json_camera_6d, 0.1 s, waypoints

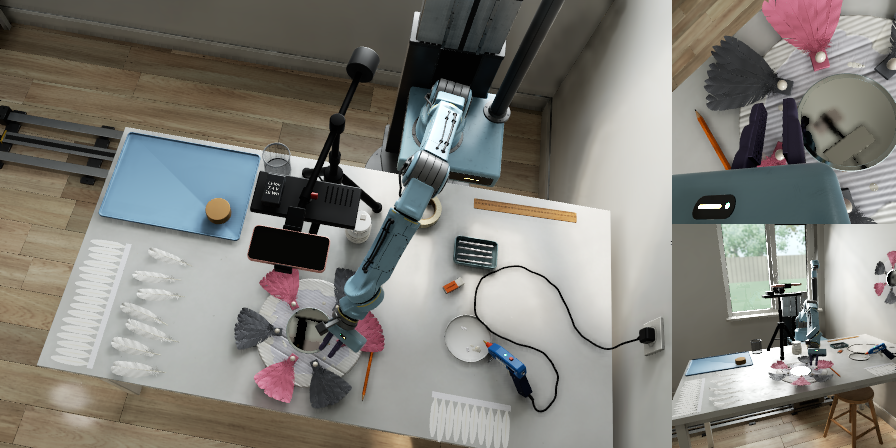R -29 320 1551, -52 79 34, -77 -60 23, 19. Base. Camera 1617, 4 -40 -92
{"arm": {"position": [-0.029, 0.320, 1.551], "rotation": [-0.386, 0.138, -0.912, -0.765, -0.601, 0.232], "gripper": 0.019}, "base": [0.000, 0.000, 0.000]}

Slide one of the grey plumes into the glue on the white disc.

{"arm": {"position": [-0.045, 0.342, 1.561], "rotation": [-0.391, 0.142, -0.909, -0.763, -0.603, 0.234], "gripper": 0.019}, "base": [0.000, 0.000, 0.000]}
